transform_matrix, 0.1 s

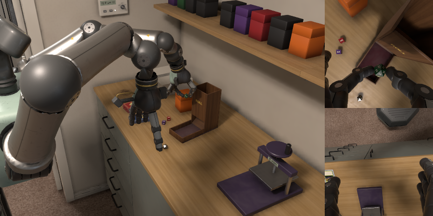R 399 -264 1214, 0 0 -100, 0 100 0, 126, tips 0 -75 145, 23 74 147, 0 74 147, -23 74 147. L 744 111 1079, 33 8 -94, 64 -75 16, 17, tips 0 20 145, 23 -82 143, 0 -15 147, -23 -91 138. Camera 112 -949 1724, 38 78 -50, 90 -44 0
right matrix: -1.000 0.002 -0.003 0.399 0.002 1.000 0.000 -0.264 0.003 0.000 -1.000 1.214; gripper: 0.126; thumb: 0.000 -0.075 0.145; index: 0.023 0.074 0.147; middle: 0.000 0.074 0.147; ring: -0.023 0.074 0.147
left matrix: 0.695 0.637 0.333 0.744 0.653 -0.754 0.079 0.111 0.301 0.162 -0.940 1.079; gripper: 0.017; thumb: 0.000 0.020 0.145; index: 0.023 -0.082 0.143; middle: 0.000 -0.015 0.147; ring: -0.023 -0.091 0.138

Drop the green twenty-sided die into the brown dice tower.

right matrix: -1.000 0.002 -0.002 0.398 0.002 1.000 -0.001 -0.264 0.002 -0.001 -1.000 1.214
left matrix: 0.771 0.508 0.385 0.754 0.528 -0.847 0.059 0.110 0.356 0.158 -0.921 1.102; gripper: 0.003; thumb: 0.000 0.015 0.143; middle: 0.000 -0.007 0.143; ring: -0.023 -0.092 0.138
